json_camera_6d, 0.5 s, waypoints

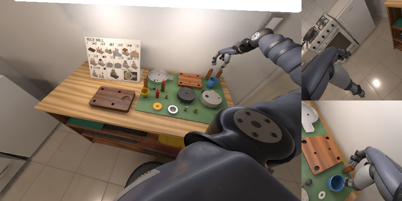R 437 -228 655, -1 62 78, -35 -73 58, 40, tips 15 19 124, 24 75 125, 6 74 125, -10 40 66, -21 39 60. L -554 334 187, 0 62 78, 89 36 -29, 96, tips 15 12 123, 21 -106 124, 4 -106 125, -13 -107 122, -28 -104 102. Base. Head -34 52. Camera 554, 0 -62 -78
{"right": {"position": [0.437, -0.228, 0.655], "rotation": [-0.938, 0.266, -0.220, -0.345, -0.735, 0.584], "gripper": 0.040, "thumb": [0.015, 0.019, 0.124], "index": [0.024, 0.075, 0.125], "middle": [0.006, 0.074, 0.125], "ring": [-0.010, 0.040, 0.066], "little": [-0.021, 0.039, 0.060]}, "left": {"position": [-0.554, 0.334, 0.187], "rotation": [0.461, -0.697, 0.550, 0.888, 0.359, -0.289], "gripper": 0.096, "thumb": [0.015, 0.012, 0.123], "index": [0.021, -0.106, 0.124], "middle": [0.004, -0.106, 0.125], "ring": [-0.013, -0.107, 0.122], "little": [-0.028, -0.104, 0.102]}, "base": [0.000, 0.000, 0.000], "head": [-0.589, 0.900]}

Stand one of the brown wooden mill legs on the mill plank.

{"right": {"position": [0.506, -0.215, 0.701], "rotation": [-0.982, 0.151, -0.116, -0.190, -0.767, 0.613], "gripper": 0.040, "thumb": [0.015, 0.019, 0.124], "index": [0.024, 0.074, 0.126], "middle": [0.006, 0.074, 0.125], "ring": [-0.010, 0.040, 0.066], "little": [-0.021, 0.039, 0.060]}, "left": {"position": [-0.554, 0.334, 0.187], "rotation": [0.460, -0.696, 0.551, 0.888, 0.358, -0.289], "gripper": 0.096, "thumb": [0.015, 0.012, 0.123], "index": [0.021, -0.106, 0.124], "middle": [0.004, -0.106, 0.125], "ring": [-0.013, -0.107, 0.122], "little": [-0.028, -0.104, 0.102]}, "base": [0.000, 0.000, 0.000], "head": [-0.589, 0.899]}
